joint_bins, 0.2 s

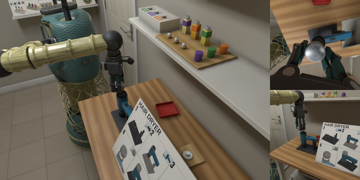R joints 114 29 86 96 -69 -95 -163, 724 -20 1067, 1 0 -100, 76 -65 1, 55. Torso joints 506. Camera 1395 -347 1643, -65 41 -64, 56 83 -4

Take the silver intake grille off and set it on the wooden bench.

131 139 130 150 130 129 145 104 128
